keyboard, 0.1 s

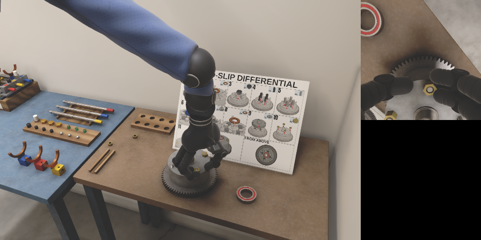R 28 646 655, 0 100 0, -92 0 -39, 24, tips 0 -22 159, 15 21 160, -15 28 163. Base. Camera 1524, -3 57 82, 100 6 0

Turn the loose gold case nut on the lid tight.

> a7 w4 x6 middle 0 -2 -1
